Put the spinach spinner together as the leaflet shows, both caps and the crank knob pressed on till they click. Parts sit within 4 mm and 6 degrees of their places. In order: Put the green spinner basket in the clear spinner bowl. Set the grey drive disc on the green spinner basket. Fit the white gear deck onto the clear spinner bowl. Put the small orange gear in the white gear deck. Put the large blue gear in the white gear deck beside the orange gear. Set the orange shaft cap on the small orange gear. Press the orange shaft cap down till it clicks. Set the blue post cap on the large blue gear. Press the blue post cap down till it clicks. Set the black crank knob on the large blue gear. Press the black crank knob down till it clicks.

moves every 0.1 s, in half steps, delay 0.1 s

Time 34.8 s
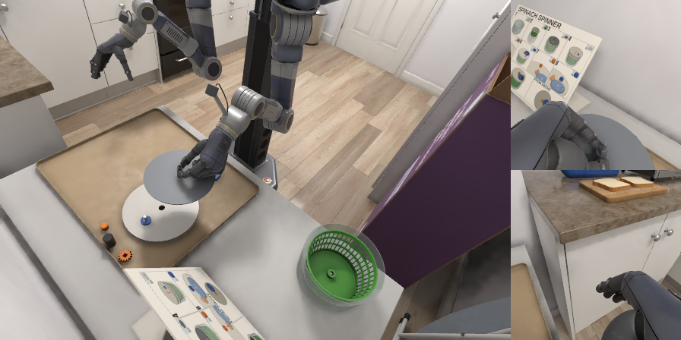C548 R401641461505586449400507501096t515488623i521606624m504606625r487607622l472604602e474650512 L478635362425564485481500598002t515465624i516440625m507455563r490458556l478458551e544653448

L601500463501480498500e511500505
L601498463500480500500
L601498461500480500500
L601498463500478500500
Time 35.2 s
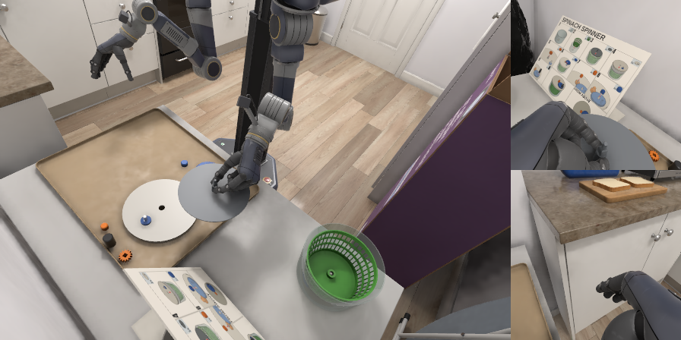C548 R401641461505586449400507501096t515488623i521606624m504606625r487607622l472604602e474650512 L501635352428564474466500594002t515465624i516440625m507455563r490458556l478458551e545653450

L601498463500478500500
L601498463500480500500
L601498463498480499500
L601498463498478499500
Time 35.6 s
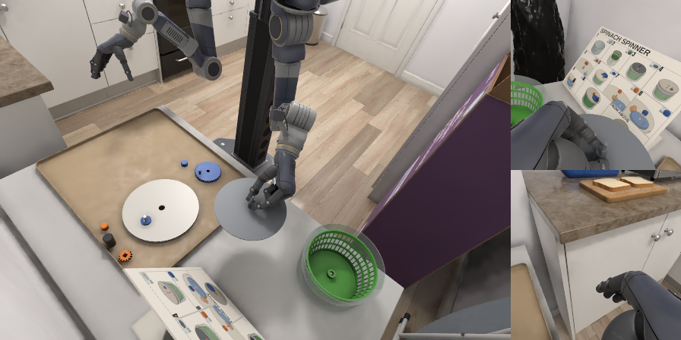C548 R401641461505586449400507501096t515488623i521606624m504606625r487607622l472604602e474650512 L523635343433564463452500588002t515465624i516440625m507455563r490458556l478458551e548652447

L601498463500478500500e528490477
L601498463500478500500e533488474
L601498463501478498500
L599500463501480498500
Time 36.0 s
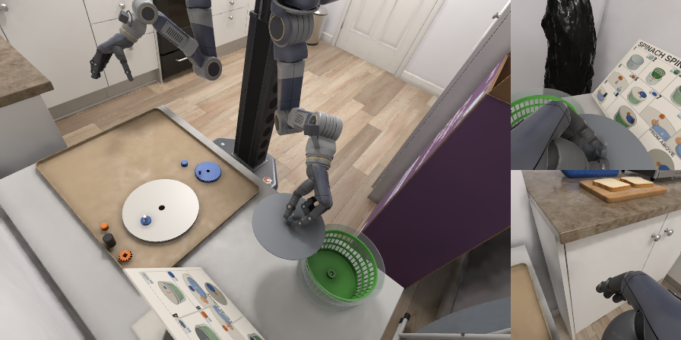C548 R401641461505586449400507501096t515488623i521606624m504606625r487607622l472604602e474650512 L546635333440564453438500579002t515465624i516440625m507455563r490458556l478458551e553650442

L594504465498482499500
L586508469498482499500
L574512474500488500500
L561514478
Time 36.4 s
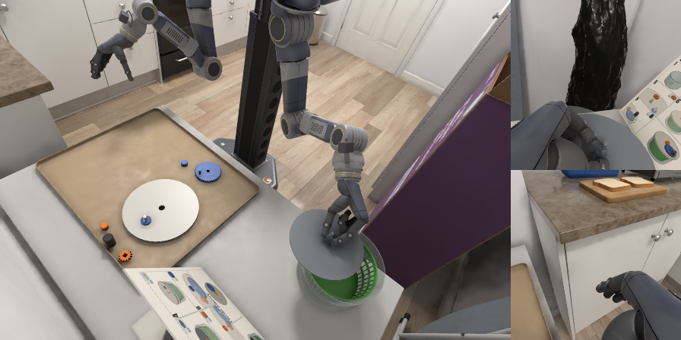C548 R401641461505586449400507501096t515488623i521606624m504606625r487607622l472604602e474650512 L567637325447564445428500569002t515465624i516440625m507455563r490458556l478458551e558647436

L546512485
L532508491e516492496
L516504496e510496501
hold
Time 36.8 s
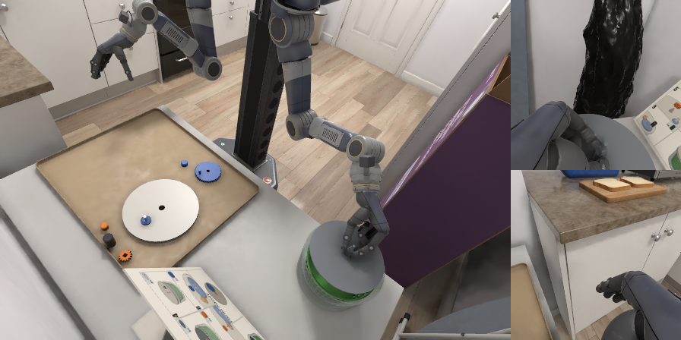C548 R401641461505586449400507501096t515488623i521606624m504606625r487607622l472604602e474650512 L578640320448565444427500568002t515465624i516440625m507455563r490458556l478458551e563645433

hold
hold
hold
hold
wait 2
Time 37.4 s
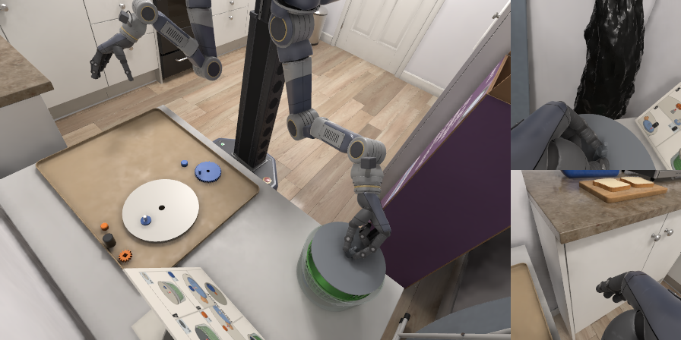C548 R401641461505586449400507501096t515488623i521606624m504606625r487607622l472604602e474650512 L578640320448565444426500568002t515465624i516440625m507455563r490458556l478458551e563645433

L499508504
L499520504
L499522502
L501516502t503485495r499499499
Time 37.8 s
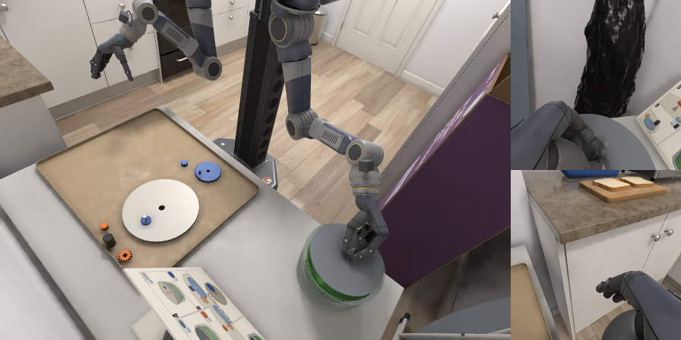C548 R401641461505586449400507501096t515488623i521606624m504606625r487607622l472604602e474650512 L578643320448565444426500568002t515465624i516440625m507455563r490458556l478458551e562645434

L501512502
L501510502
L499508502
L499508502
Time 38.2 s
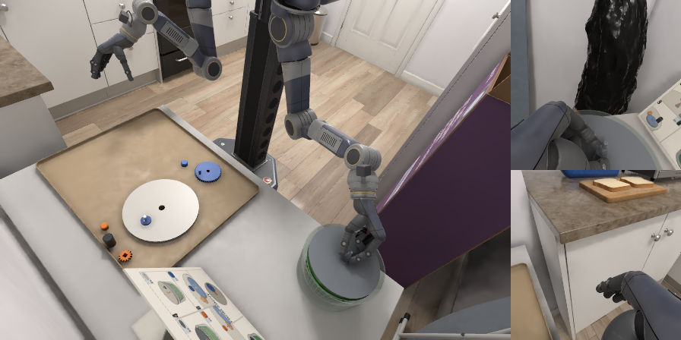C548 R401641461505586449400507501096t515488623i521606624m504606625r487607622l472604602e474650512 L578647320448565444426500568002t516465624i516441625m507455563r490457556l478458550e561646435

L499512504
L499514504
hold
L499500502
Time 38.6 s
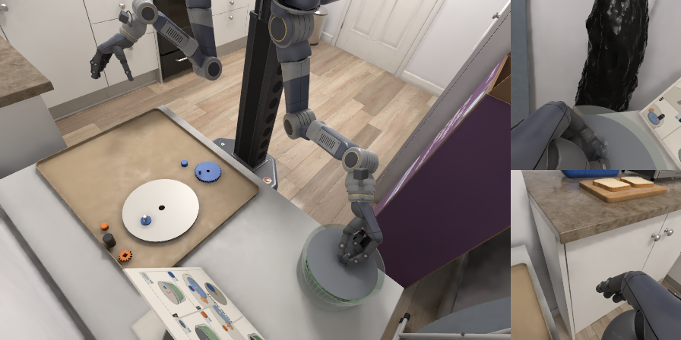C548 R401641461505586449400507501096t515488623i521606624m504606625r487607622l472604602e474650512 L578650320448565444426500568002t516465624i516441625m507455563r490457556l478458550e560646436

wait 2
Lt501492498i501508498
Lt501500500i500501500
Lt500502500i500499500
Lt500502500i500497500
Lt500503500i500496500
Lt500505500i500495500m500500502r500501502l500501501
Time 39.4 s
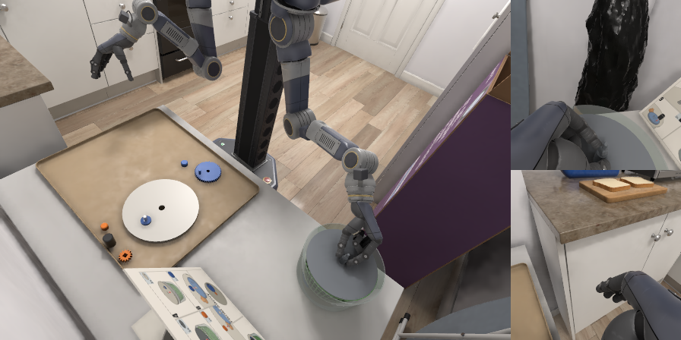C548 R401641461505586449400507501096t515488623i521606624m504606625r487607622l472604602e474650512 L578650320448565444426500568006t516468625i516439625m507455563r490457556l478458550e560646436

Lm500500504r500502506l501502505
Lm499501507r500501504l500501504
Lt499501500m499500505r501503504l501501506
Lm499501506r500501505
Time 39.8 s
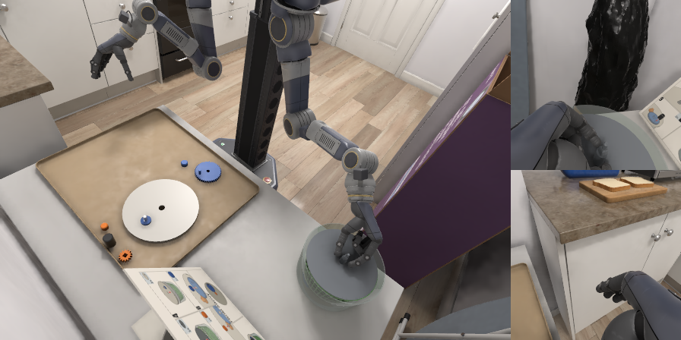C548 R401641461505586449400507501096t515488623i521606624m504606625r487607622l472604602e474650512 L578650320448565444426500568012t516472625i516434625m507456567r490459560l478460554e560646436

L501494502i499500500m500501504l501501504
L503486505m500501504r500499503
L504476507m500500502r500500502
L505468510r500500501
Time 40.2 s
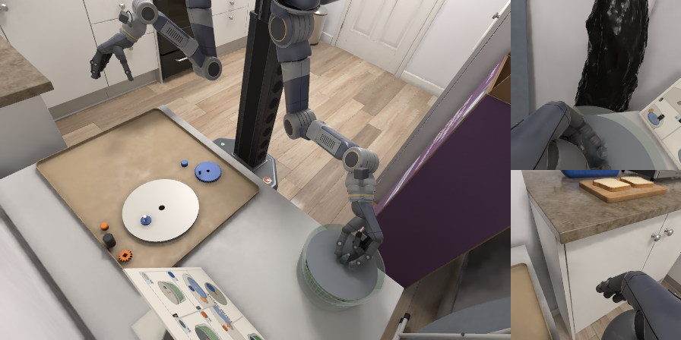C548 R401641461505586449400507501096t515488623i521606624m504606625r487607622l472604602e474650512 L578648320448565444426500568012t515473625i515433626m506457573r490460565l479461559e561646436

L501458511500502500500
L490452514500506500500
L464460514502514499500t500508500i500493500
L434478512505526497500t500516500i500484500e510494495
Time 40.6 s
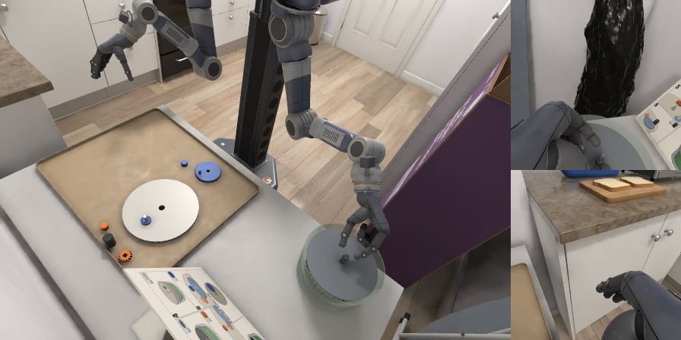C548 R401641461505586449400507501096t515488623i521606624m504606625r487607622l472604602e474650512 L578640322447565445428500569012t515473625i515433626m506457574r490460566l479461559e562645434

L412492509507532496500t500520500i500481500
L403498509507534496500
L400500508507534498500
L402502508505534497500
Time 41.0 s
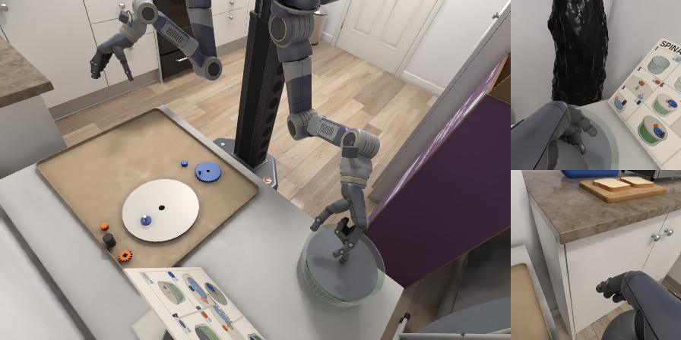C548 R401641461505586449400507501096t515488623i521606624m504606625r487607622l472604602e474650512 L560638325439569461445498583040t515491625i515415626m506457574r490460566l479461559e563644432

L405506509506534495500
L412510509507534496500
L414512508507536498500e505488476
L415516506507536498500
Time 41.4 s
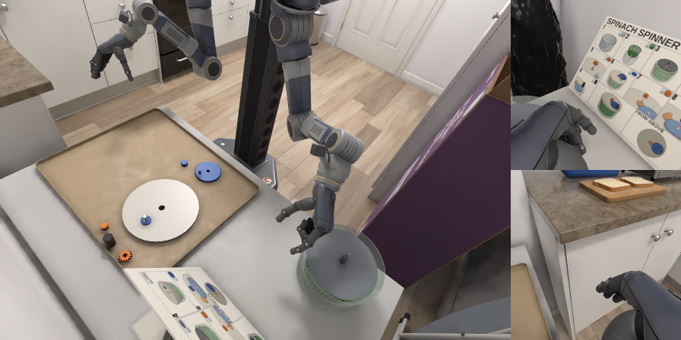C548 R401641461505586449400507501096t515488623i521606624m504606625r487607622l472604602e474650513 L539640327433572481468495594044t515494625i515413626m506457574r490460566l479461559e561643429

L412518507507534496500
L406520507507534496500
L403520509507534498500
L403520509507532498500
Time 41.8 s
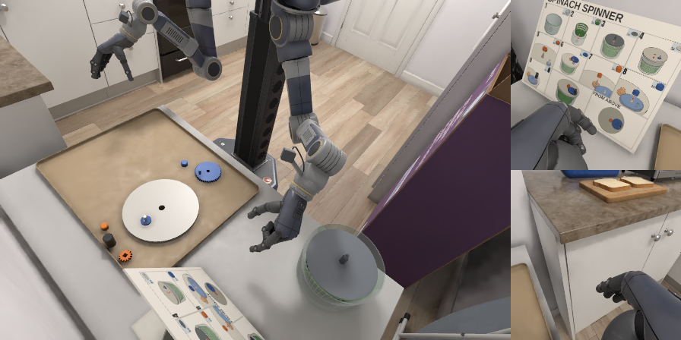C548 R401641461505586449400507501096t515488623i521606624m504606625r487607622l472604602e474650512 L519644329433574504494489599044t515494625i515413626m506457574r490460566l479461559e561640423

L403520509507532496500
L403520509506534495500
L404520507505534497500e476470453
L404520507507534498500
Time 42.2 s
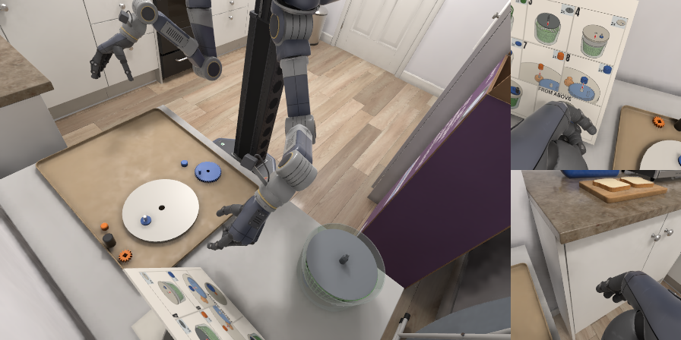C548 R401641461505586449400507501096t515488623i521606624m504606625r487607622l472604602e474650512 L497650332439575525519484597044t515494625i515413626m506457574r490460566l479461559e556636414

L403522509507534496500
L401522510506534495500
L405522509505530497500
L418520509505524497500
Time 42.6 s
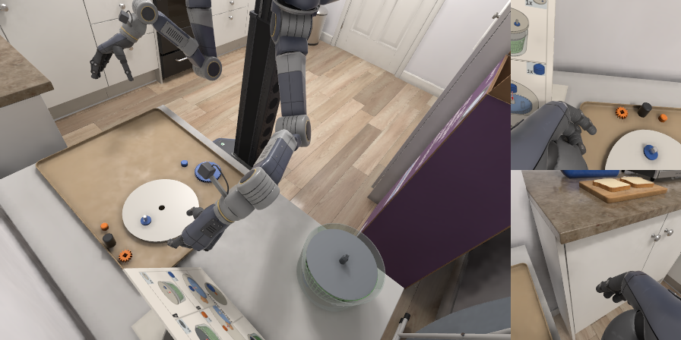C548 R401641461505586449400507501096t515488623i521606624m504606625r487607622l472604602e474650513 L473655334452575546546477585044t515494625i515413626m506457574r490460566l479461559e543626401

L429520508502516499500
L438520506500508500500
L450518508
L463514506
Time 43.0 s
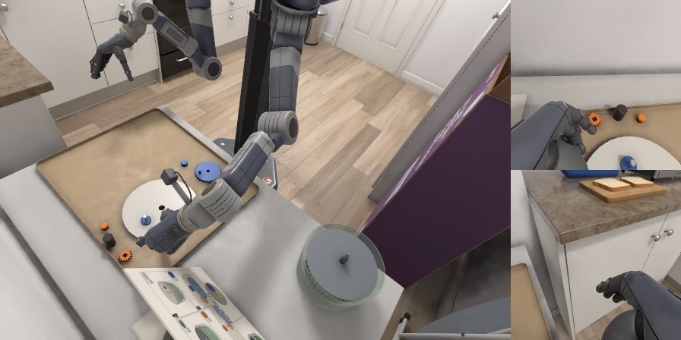C548 R401641461505586449400507501096t515488623i521606624m504606625r487607622l472604602e474650513 L459660336458574553555474579044t515494625i515413626m506457574r490460566l479461559e534621397

L478508504
hold
hold
hold
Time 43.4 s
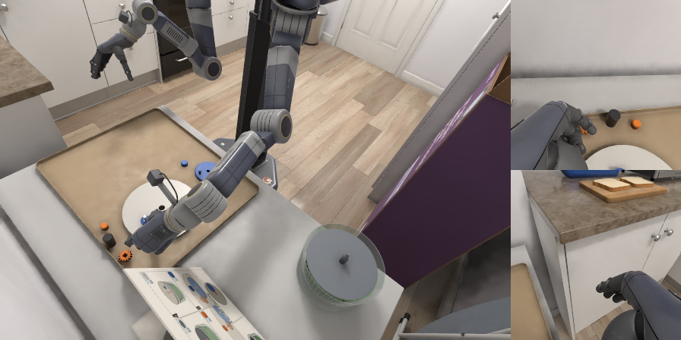C548 R401641461505586449400507501096t515488623i521606624m504606625r487607622l472604602e474650513 L454662336458574553555475580044t515494625i515413626m506457574r490460566l479461559e530621397

hold
L495510509
L489522516
L485532523
L482536524
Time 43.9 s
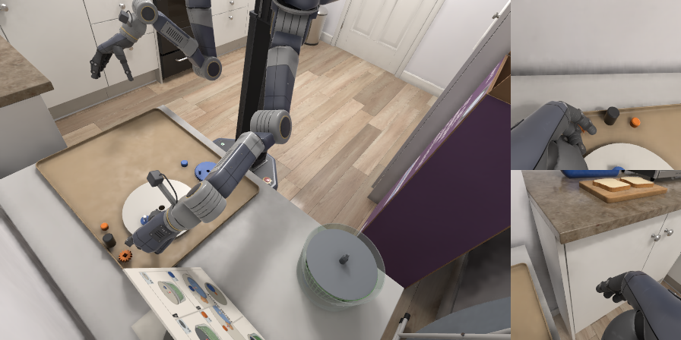C548 R401641461505586449400507501096t515488623i521606624m504606625r487607622l472604602e474650513 L453665338458574552555475580044t515494625i515413626m506457574r490460566l479461559e530622398

L485530521
L491522516500498500500
L492516512
L493512510
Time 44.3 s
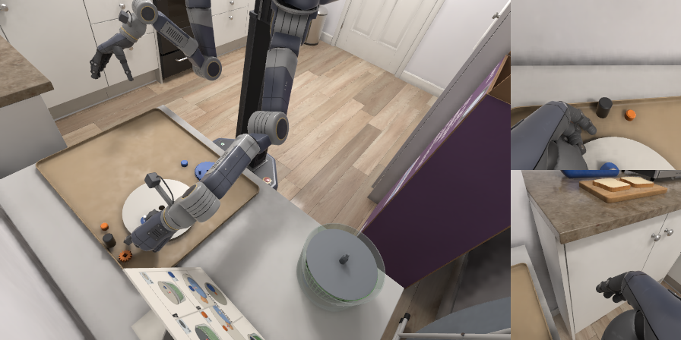C548 R401641461505586449400507501096t515488623i521606624m504606625r487607622l472604602e474650513 L450672342458574552555475580044t515494625i515413626m506457574r490460566l479461559e529626401

hold
hold
Li500499500
Lt500493500i500508500
Lt500489500i500511500
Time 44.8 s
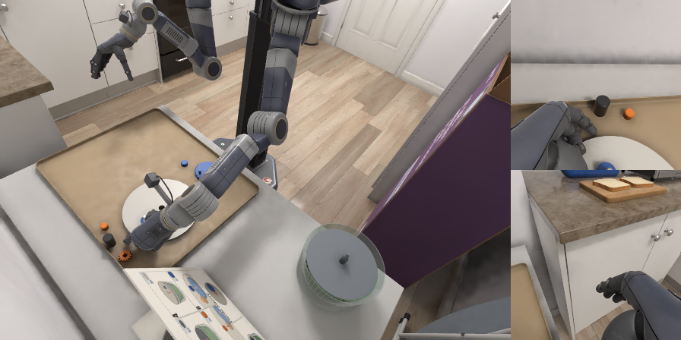C548 R401641461505586449400507501096t515488623i521606624m504606625r487607622l472604602e474650513 L449673343457574552554475580044t515494625i515414626m506457574r490460566l479461559e529626402

Lt500490500i499511500
L501500504t500496500i499504500
Lt501499500i500504500
Lt501494499i501508499m500500497r500499498l500500498
Lt501490499i501512498r500500497
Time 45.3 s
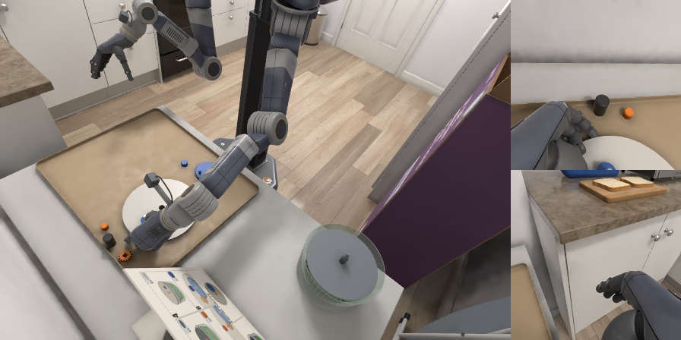C548 R401641461505586449400507501096t515488623i521606624m504606625r487607622l472604602e474650513 L449674343457574552554475580035t515488625i515420626m506457574r490460566l479461559e529626402

Lm500500497r500500497l501500497
Lt501487499i501512499m500500497r500500497
Lt501486499m500500497r500500497l501499498
Lm500500497r500500497l500500498
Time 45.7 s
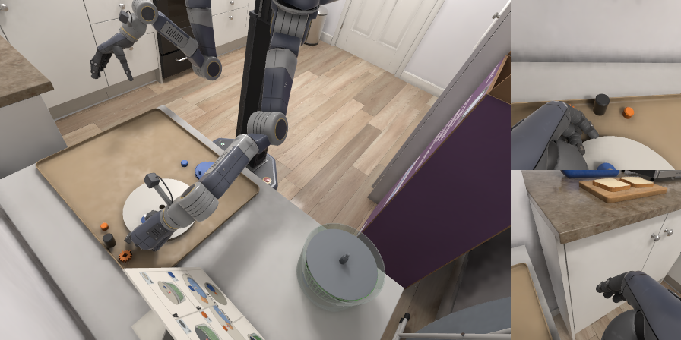C548 R401641461505586449400507501096t515488623i521606624m504606625r487607622l472604602e474650513 L449674343458574552554475580034t515488624i516422625m506457570r490460562l479461556e529627402

Li500511498m500500497r500500497l500500498
hold
L499494502m500500497r500499497l500499498
L501484502
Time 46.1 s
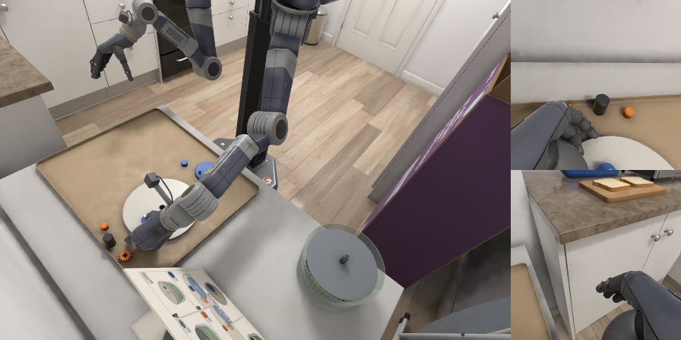C548 R401641461505586449400507501096t515488623i521606624m504606625r487607622l472604602e474650513 L449673343458574552554475580033t514488625i515422625m506457566r490460558l479460553e529627402

L506466502m500499497l500499498e513494491
L513450500500496500500e521494492
L531438495500490500500t503488499i501512499r500499499l500499499
L555432491502480501500
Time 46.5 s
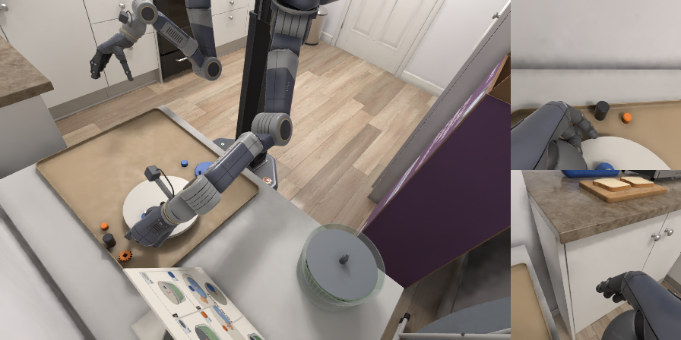C548 R401641461505586449400507501096t515488623i521606624m504606625r487607622l472604602e474650512 L451666342457574551553475581033t513487625i515422625m506456563r490459557l478459552e532626401

L573430486502474501500
L577430486500474500500r499498499
L577430486500474500500
L579432486502476499500
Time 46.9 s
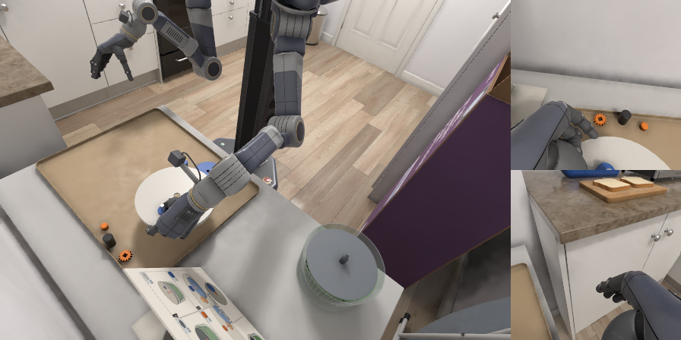C548 R401640461505586449400507501096t515488623i521606624m504606625r487607622l472604602e474650513 L466651338447574541536476590034t513487625i515422626m506456563r490457556l478458551e543630404

L582434485502476499500e540492499
L584438483500476500500e540490499
L587446482500474500500e537492503
L591452481502470501500e534494504
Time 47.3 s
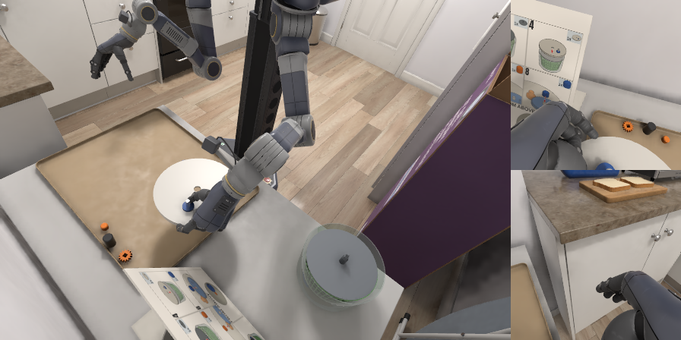C548 R401640461505586449400507501096t515488623i521606624m504606625r487607622l472604602e474650513 L484637334440574530518475595034t513487625i515422626m506456563r490457556l478458551e552629405

L593464482502470501500
L595478482501468498500
L597490483501468498500
L599496482500470500500
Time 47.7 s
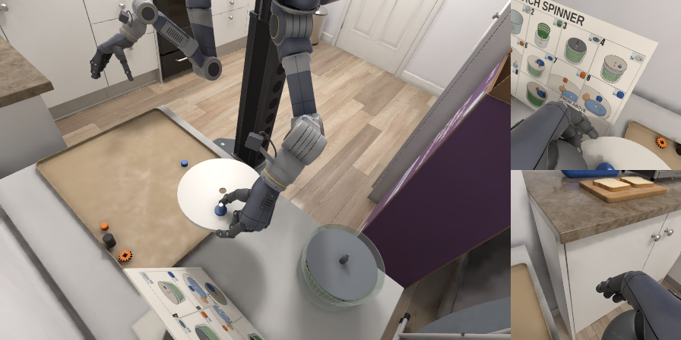C548 R401641461505586449400507501096t515488623i521606624m504606625r487607622l472604602e474650512 L505631328435574515494475597034t514487625i515422626m506456563r490457556l478458551e559630408

L600498480500472500500
L600498480502474501500e530496513
L599498482502474501500t504488498e530494511
L599496482500474500500e527494508
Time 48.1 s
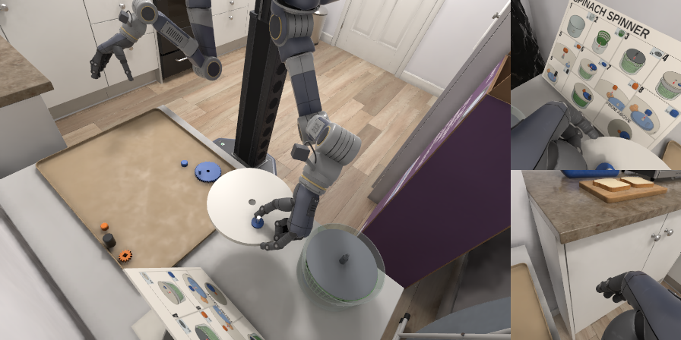C548 R401640461505586449400507501096t515488623i521606624m504606625r487607622l472604602e474650513 L528631323433574501474474593033t514487625i515422626m506456563r490457556l478458551e565630412

L600496480500472500500e523492507
L600496480500472500500
L599498482501472498500
L600498480501472498500
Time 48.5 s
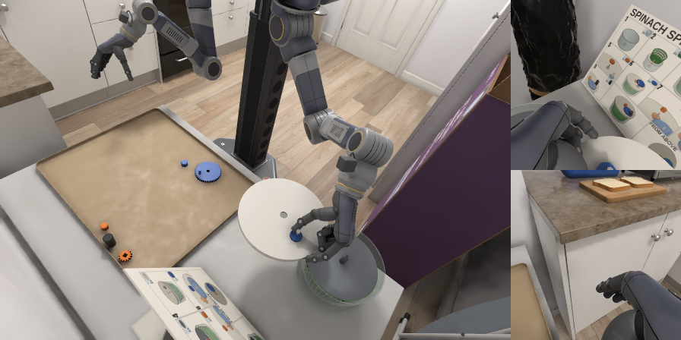C548 R401641461505586449400507501096t515488623i521606624m504606625r487607622l472604602e474650513 L550631317434574487455475585033t515487624i515422626m506456563r490457556l478458551e570629414

L600496480500472500500
L597500481500474500500
L596502481500474500500e524478497
L587506482500476500500t501488499
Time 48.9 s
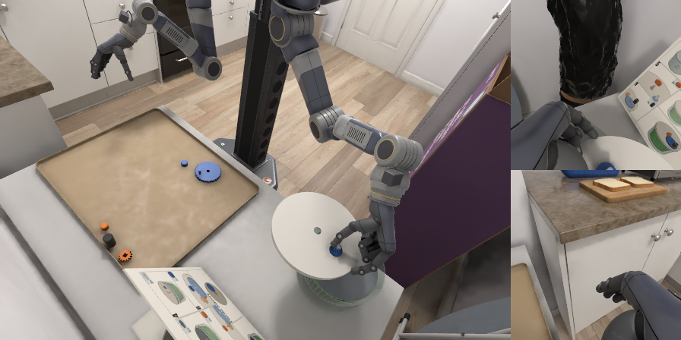C548 R401641461505586449400507501096t515488623i521606624m504606625r487607622l472604602e474650513 L572632311438574474438475574033t515487624i515422626m506456563r490457556l478458551e574626413

L575508485500484500500
L564512488500492500500
L551512490
L537510494
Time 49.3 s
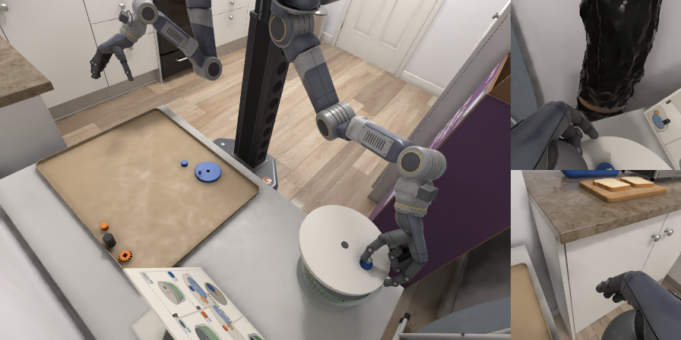C548 R401641461505586449400507501096t515488623i521606624m504606625r487607622l472604602e474650512 L590635306441574468431474568033t514487624i515422626m506456563r490457556l478458551e579620411

L523506499
hold
hold
hold
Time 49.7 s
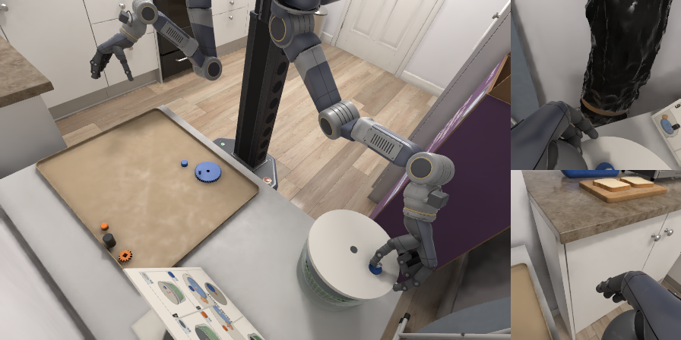C548 R401641461505586449400507501096t515488623i521606624m504606625r487607622l472604602e474650512 L593636306441574467431475568033t514487624i515422626m506456563r490457556l478458551e579619411

hold
L498508501498500501500
L496516501496500501500
L496514501498500501500
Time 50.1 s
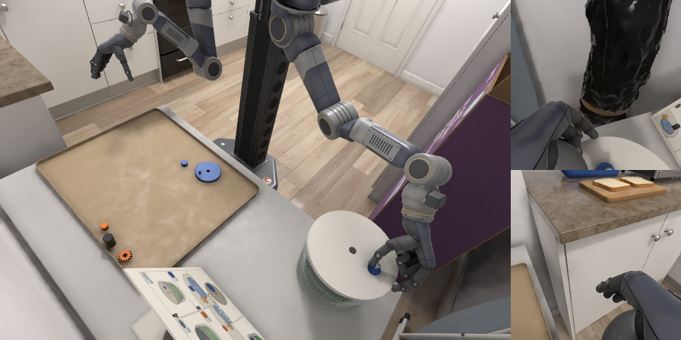C548 R401641461505586449400507501096t515488623i521606624m504606625r487607622l472604602e474650512 L592638306441573467431475568033t514487624i515422626m506456563r490457556l478458551e579619411

L498510501
L499508502
L499508502
L499512502
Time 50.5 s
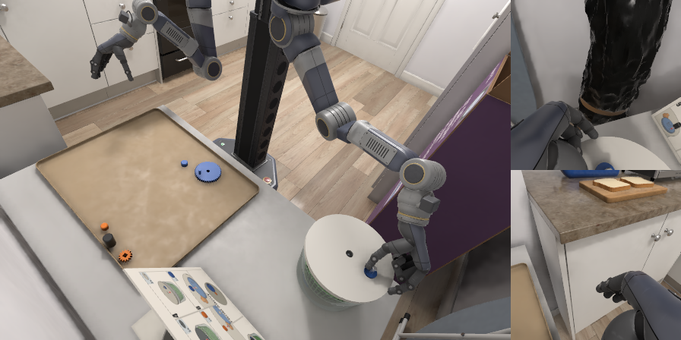C548 R401641461505586449400507501096t515488623i521606624m504606625r487607622l472604602e474650512 L592641305441573466431476568033t514487624i515422626m506456563r490457556l478458551e578621412

L499514504t504488499
L501516504
L501516502
L499518502
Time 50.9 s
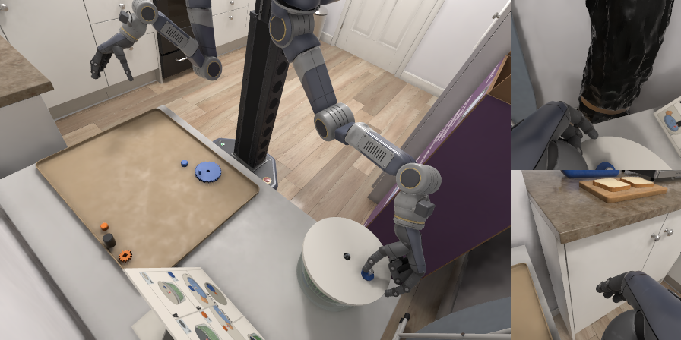C548 R401641461505586449400507501096t515488623i521606624m504606625r487607622l472604602e474650512 L592645305441573466431476568033t515487624i515422626m506456563r490457556l478458551e577622412

L499516502
L499508504
L499502504t499489499i501512498
hold
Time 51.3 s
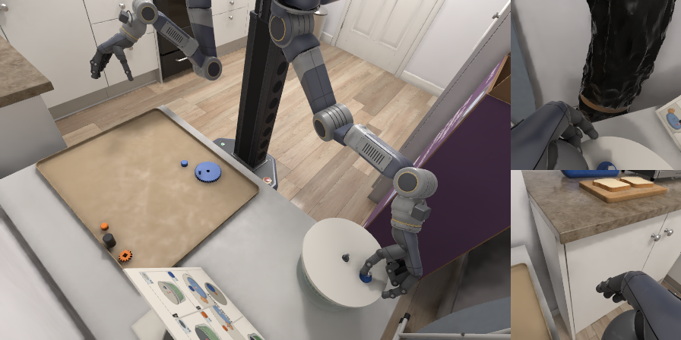C548 R401640461505586449400507501096t515488623i521606624m504606625r487607622l472604602e474650512 L592647305441573466431476568033t517487624i515422626m506456563r490457556l478458551e577623412

hold
L499490502
L499480502
L499472502
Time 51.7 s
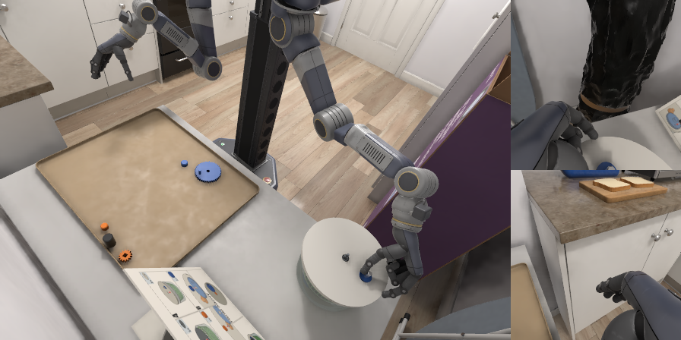C548 R401641461505586449400507501096t515488623i521606624m504606625r487607622l472604602e474650512 L592647305441573466431475568033t515487624i515422625m506456563r490457556l478458551e577623412

L499466504
L501466504e511488499
L501468504
L501470504
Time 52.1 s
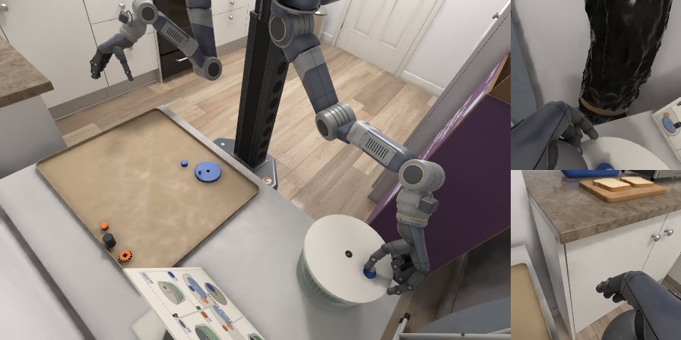C548 R401641461505586449400507501096t515488623i521606624m504606625r487607622l472604602e474650512 L592640305441573466431476568033t514487624i515422625m506456563r490457556l478458551e579621412

L499474502
L499482502
hold
hold
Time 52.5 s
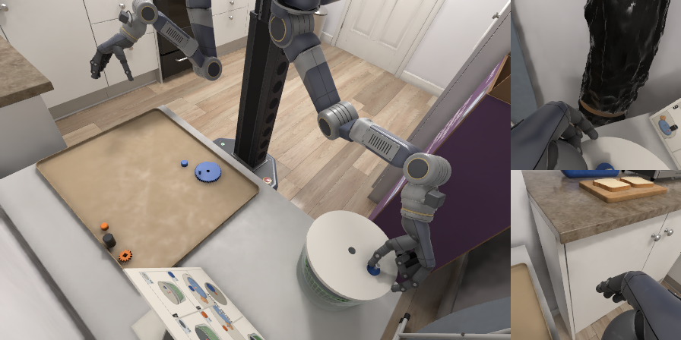C548 R401641461505586449400507501096t515488623i521606624m504606625r487607622l472604602e474650512 L592636305441573466431476568033t514487624i515422625m506456563r490457556l478458551e579620411

hold
L503506503495500503500
L503514503493500504500
L503516505495500503500
L501510504498500501500
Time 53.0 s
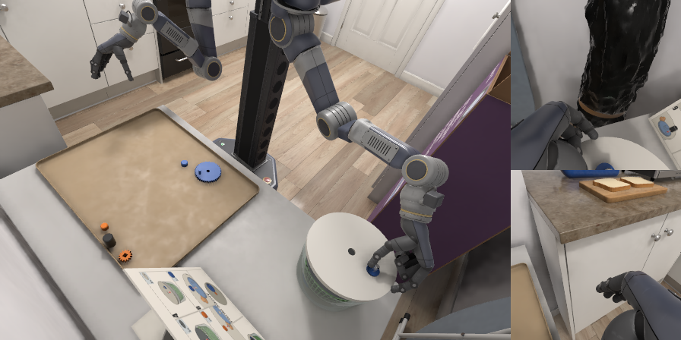C548 R401641461505586449400507501096t515488623i521606624m504606625r487607622l472604602e474650512 L592638305440571464431477569033t513487624i515422625m506456563r490457556l478458551e579621412

L499508502
L499510502
L499512504
L501516504
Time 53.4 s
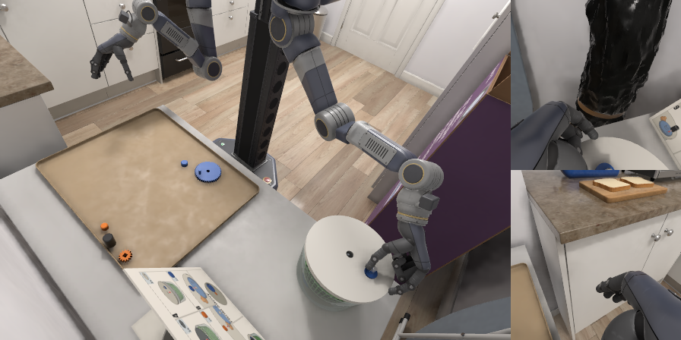C548 R401641461505586449400507501096t515488623i521606624m504606625r487607622l472604602e474650512 L592641305440571463431477569033t513487624i515422625m506456563r490457556l478458551e578623413

L501518502
L499518502
L499516502
L499516504
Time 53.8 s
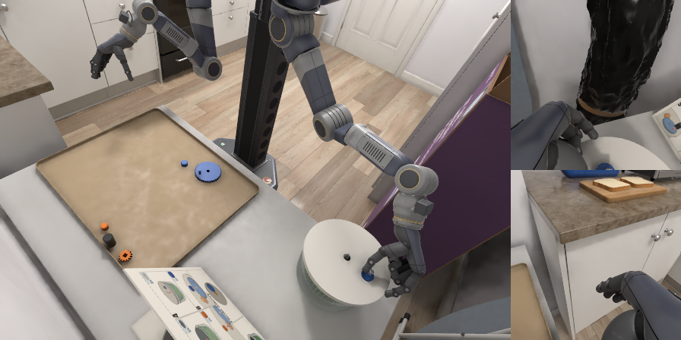C548 R401641461505586449400507501096t515488623i521606624m504606625r487607622l472604602e474650512 L592646305440571463431477569033t514487624i515422625m506456563r490457556l478458551e577624414

L499512504
Lt500487499i501512499
hold
hold
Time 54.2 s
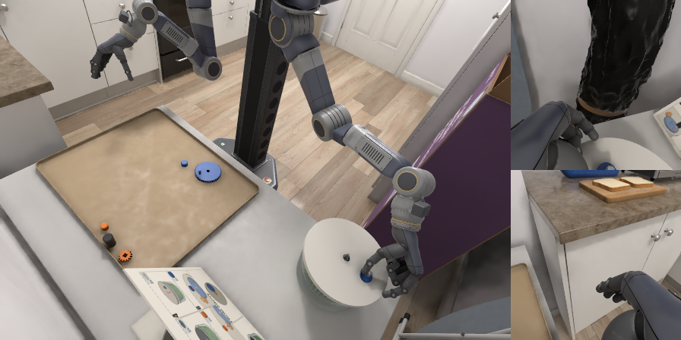C548 R401641462505586449400507501096t515488623i521606624m504606625r487607622l472604602e474650512 L593647305440570463431478569032t516487624i515424625m506456563r490457556l478458551e577625414

L499496504
L499484504
L499476502
L499468502t502487498i501512497
